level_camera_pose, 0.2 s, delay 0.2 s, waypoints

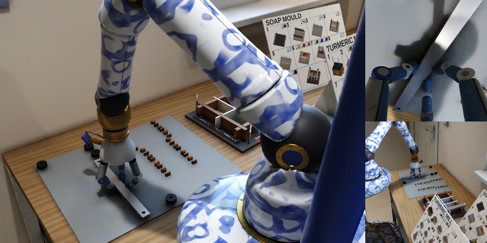R -154 644 708, -1 100 0, 80 0 60, 24, tips 0 -23 146, 15 11 145, -15 11 145. Base. Camera 662, 0 54 84, 100 -1 0
R462661427499600500580500560024t500500500i500500500m500500500 B500500500

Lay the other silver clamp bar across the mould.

R462649427500600500580500560009t500509497i498493498m501493498 B500501500
